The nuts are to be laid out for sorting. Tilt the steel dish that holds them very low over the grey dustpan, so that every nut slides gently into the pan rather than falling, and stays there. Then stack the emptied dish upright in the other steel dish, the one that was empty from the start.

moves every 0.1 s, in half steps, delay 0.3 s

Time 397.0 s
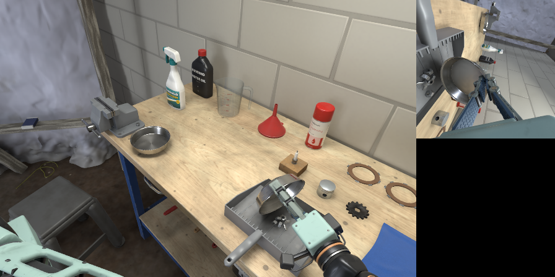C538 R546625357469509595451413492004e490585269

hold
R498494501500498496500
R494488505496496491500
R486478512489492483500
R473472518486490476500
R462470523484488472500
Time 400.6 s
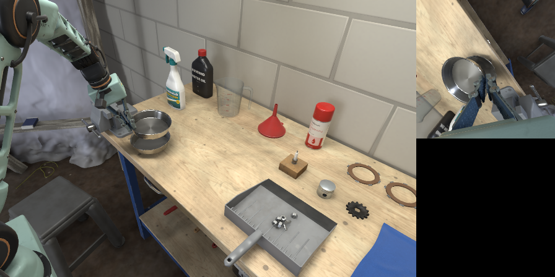C538 R435632437527595516411531467004e426521349

R498502501
R499498498502500499500
hold
R500500500
R501508502
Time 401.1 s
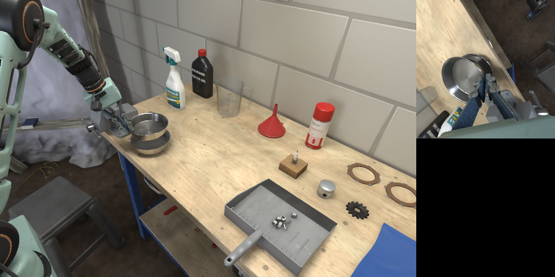C538 R432636439532594513414535463004e423525356

R504516503500500500500
R504526503498500505500e522516513
R504534503496500511500e530520516
R504532503498500510500e521518514
R498524501500500504500e510512511
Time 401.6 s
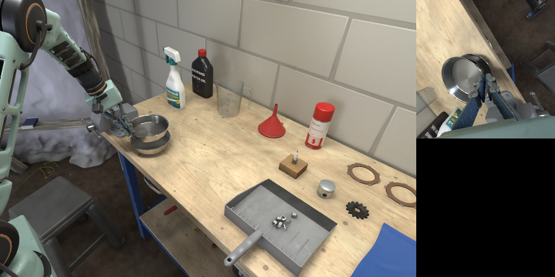C538 R433639439531594513414534463004e423526357

R497516499501500502500e504508507
R499510498500500500500e500504504
Re497502504
R500500500
hold
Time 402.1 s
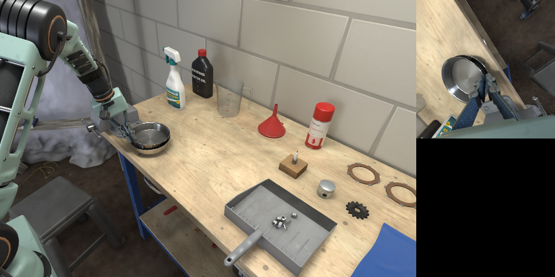C538 R433646439525596511411527463004e429530360

hold
R500500500500500500510
R500500500500500500509
hold
hold
R499498498
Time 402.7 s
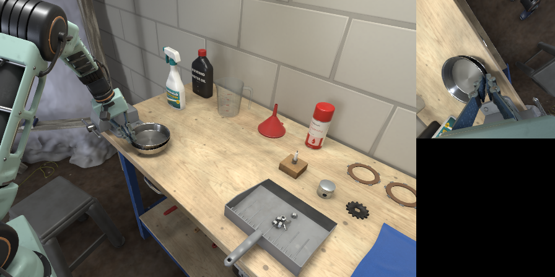C538 R433647439525596511411527463009e429530360

R497490499
R495480498
R494472496
R493452495500500500540
R488428495500500500540
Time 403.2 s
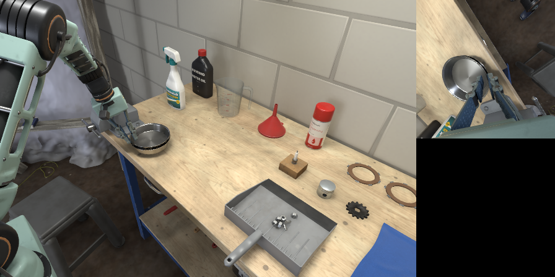C538 R433645439525596511411527463015e429530360

R487408496500500500540
R488400495498500501540
R494410496498500501540
R495436498500500500540
R497462499500500500540
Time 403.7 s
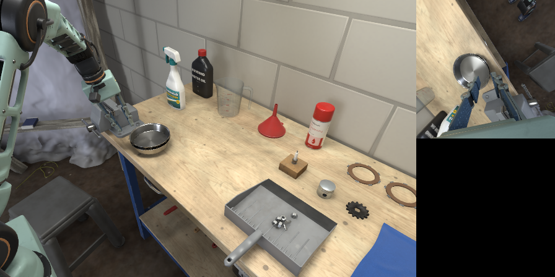C538 R430627438525596511411527463039e426524353

R498486501500500500540
R501498502497500499540
R500502500497500499535
R500502500500500500500
R500500500
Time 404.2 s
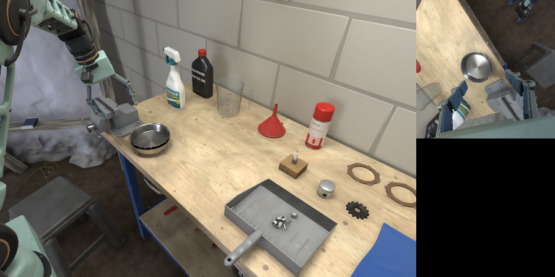C538 R429615437524596511411527462110e424519347

hold
hold
hold
hold
hold
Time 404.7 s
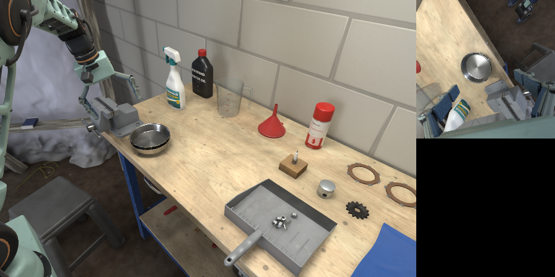C538 R429615437525596511411527462138e424520348

hold
hold
hold
hold
hold
